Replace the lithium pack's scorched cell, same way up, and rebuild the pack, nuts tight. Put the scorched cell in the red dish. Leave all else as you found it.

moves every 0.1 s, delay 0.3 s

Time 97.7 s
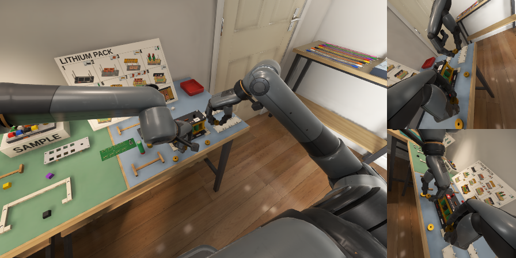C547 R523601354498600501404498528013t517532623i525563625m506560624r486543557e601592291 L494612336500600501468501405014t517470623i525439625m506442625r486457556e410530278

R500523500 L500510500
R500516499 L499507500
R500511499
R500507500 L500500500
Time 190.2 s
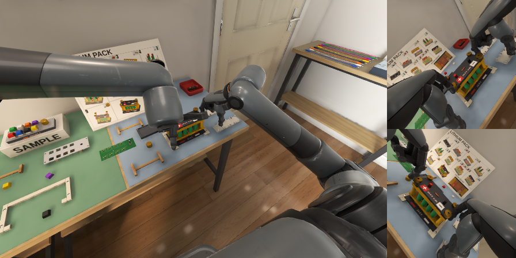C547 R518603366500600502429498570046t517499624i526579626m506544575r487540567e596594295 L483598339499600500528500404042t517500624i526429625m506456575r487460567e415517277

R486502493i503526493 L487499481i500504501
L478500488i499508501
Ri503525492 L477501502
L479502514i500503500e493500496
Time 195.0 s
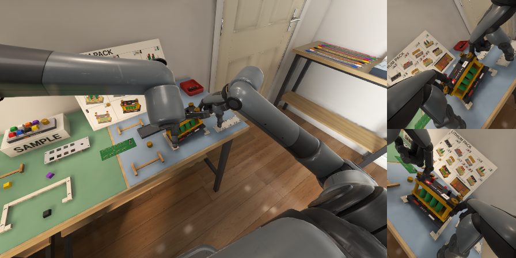C546 R517604365499600500428499570053t517499624i528593625m506544575r487540567e596594296 L484597340499600502528502404051t517500624i528410624m506456575r487460567e416517278

R496504500 L499509508i503468490
R496505500 L500509508i503470490
R497505500 L501509507i503471491
R496506500 L501510507i503474491
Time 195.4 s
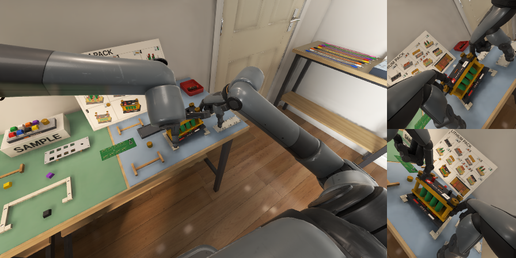C546 R517605365499600500428500570053t517499624i528593625m506544575r487540567e596594296 L484597340499600502528503404053t517500624i528407624m506456575r487460567e416517278

R496506500 L501509507i503477492
R496505499i501504499 L501509506i502481493
R496505499 L501509506i502482493
R495505500 L501509507i502485494
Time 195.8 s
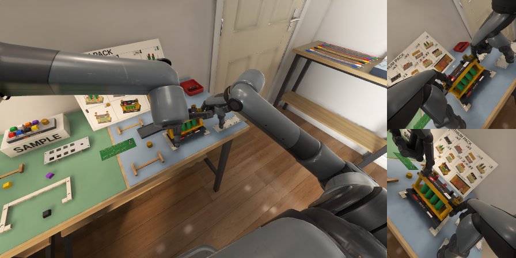C546 R519608366499600500428500570052t517499624i528592625m506544575r487540567e597595294 L486597340499600503528503404056t517500624i529399624m506456575r487460567e418517278

R496505500 L501509507i502486495
R497506500i501505499 L502509507i501487496
R497506501 Li501488497
R497506502 Li501489497
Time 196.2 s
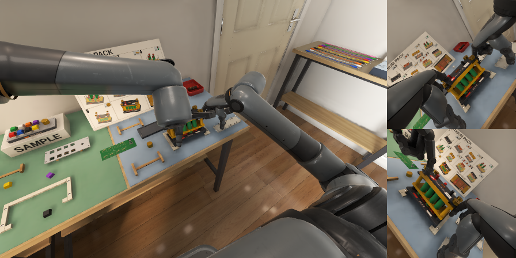C546 R520609367498600500428499569053t517499624i528592625m506544575r487540567e598595293 L487598341498600503529504404056t517500624i529399623m506456575r487460567e419517280

R498506502 Li501490497
R499505503 L501510506i501490497
Li501490497
R499502502i500502499 Li501490498
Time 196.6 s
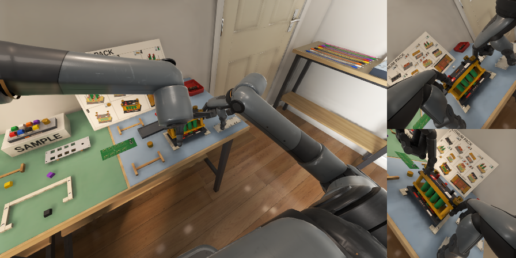C546 R521610368498600501427498568053t517499624i528594625m506544575r487540567e598596293 L487598342498600503529504404055t517500624i528402624m506456575r487460567e420517280

L501509505i501491498
Ri500501500
Li501490498
hold
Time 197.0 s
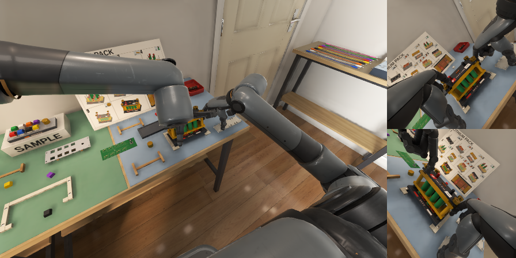C546 R521611367498600501426498568054t517499624i528594625m506544575r487540567e598595292 L488598342498600503529504404053t517500624i528405625m506456575r487460567e420518280

Ri500501500 L501509503
R499502503 L502510502i501489498
R499503503 L502510502
Ri500500499 L503510501i501490498
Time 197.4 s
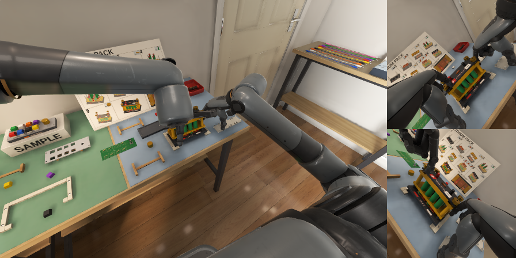C546 R521611367499600501426499567054t517499624i528594625m506544575r487540567e599595292 L488598342499600503529503404053t517500624i528407625m506456575r487460567e421518280

R499503503 L504511501
L504511501
R499503502 L504511501i501492498
R499503502i500502500 Li501494499
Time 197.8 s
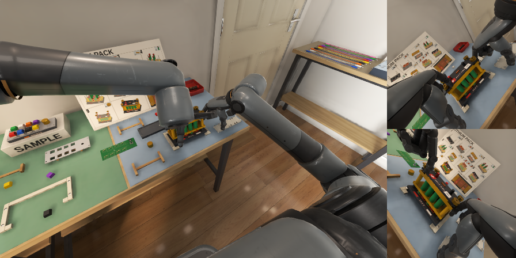C546 R521611368499600501426499567053t517499624i528593625m506544575r487540567e599595292 L488598341498600503529504404054t517500624i528405625m506456575r487460567e421518280

L503510502
Li501496499
Li500497500
Ri500501500
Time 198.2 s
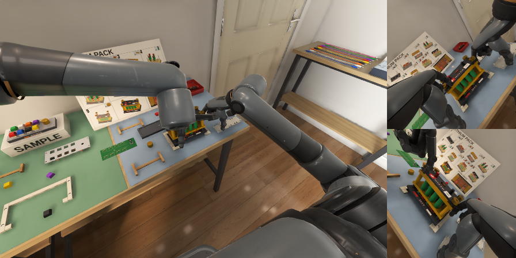C546 R521611368499600501426499567053t517499624i528593625m506544575r487540567e599596292 L489598340498600504529504404054t517500624i528403624m506456575r487460567e421518280

Li500498500
L501508502i500498500
L501505500i500498500
R502502503i500501500 L501502499i500499500
R507502503 L500499498
R511501500 L500494498i500501500
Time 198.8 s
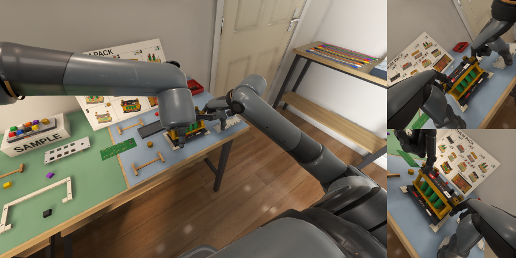C547 R521611368499600501426499567053t517499624i528593625m506544575r487540567e598596292 L489598340498600503529504404054t517500624i528404625m506456575r487460567e421517280

R514501494i500499500 L501487497i500502500
R515501486 L499484499i500503500
R516501479 L494486504
R513502475 L490489509i500502500
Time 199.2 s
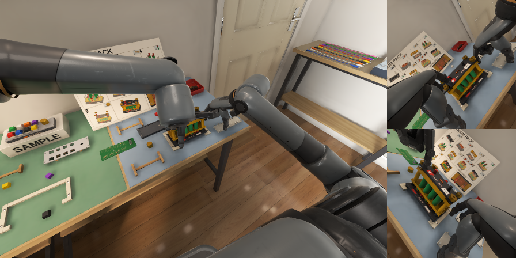C547 R524612367499600500426499567054t517499624i528594625m506544575r487540567e600595290 L489596338499600501528501404054t517500624i528404625m506456575r487460567e421517278

R507504474 L488493512
R497505476 L490497510
R485506480e497506492 L495499505
R480508484 L498500502
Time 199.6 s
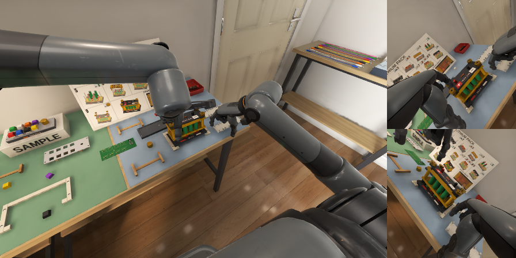C547 R530613358499600501426499567053t517499624i528593625m506544575r487540567e604595280 L486591341499600500528501404053t517500624i528407625m506456575r487460567e418515277

R481510489
R487511494
R493512498
R497511500
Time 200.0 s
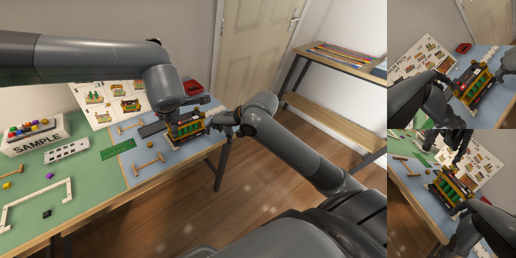C547 R524616350499600501426499567053t517499624i528593625m506544575r487540567e605598275 L484590343499600500528500404052t517500624i528407625m506456575r487460567e417515276

hold
R500502500
hold
hold
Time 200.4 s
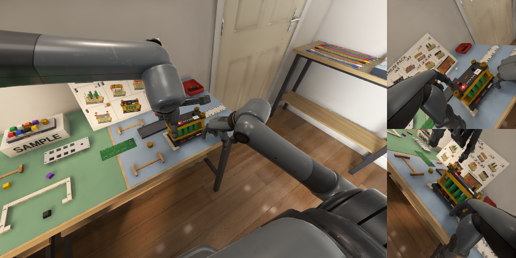C547 R521620349499600500426499567053t517499624i528593625m506544575r487540567e603599275 L484590343499600500528501404052t517500624i528407625m506456575r487460567e417516276

hold
hold
hold
hold
